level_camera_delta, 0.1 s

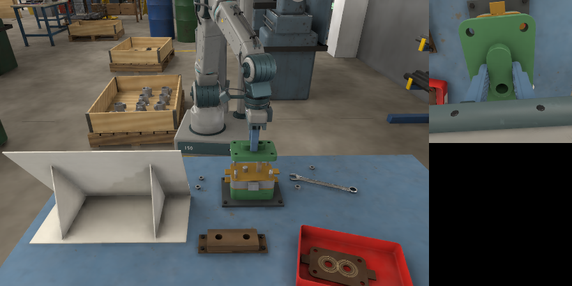R 109 450 757, -1 100 -1, 0 1 100, 30. Base. Camera 635, -1 51 86, 100 1 0

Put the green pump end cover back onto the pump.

R500503501500500500470 B500500500
